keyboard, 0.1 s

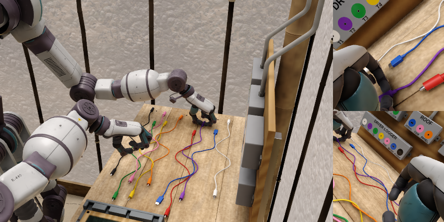R -102 754 948, 25 97 5, 95 -26 18, 11, tips 24 36 133, 26 81 135, 8 55 93. L 178 873 1298, 10 99 8, -96 7 28, 0, tips 24 -44 132, 29 -70 135, 9 -55 80. Base. Camera 872, 0 52 85, 100 0 0

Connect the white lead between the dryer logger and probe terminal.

R> x1 L> r4 thumb 0 -1 1
